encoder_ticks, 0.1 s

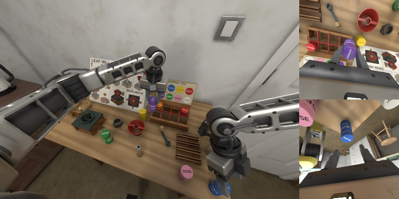R joints 104 40 -128 132 -75 85 43, 208 -225 125, -43 -37 -83, 66 -76 0, 62. L joints 77 17 -72 82 75 -102 53, 483 49 175, 0 1 -100, 16 99 1, 40. Torso joints 437. Base. Head 9 43. Camera 122 12 515, 72 11 -68, 15 -99 0
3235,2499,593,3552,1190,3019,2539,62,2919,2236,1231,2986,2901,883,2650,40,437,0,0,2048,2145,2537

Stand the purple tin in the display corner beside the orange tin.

3206,2504,602,3544,1167,3024,2543,62,2924,2187,1218,2917,2891,907,2633,31,435,0,0,2048,2147,2537
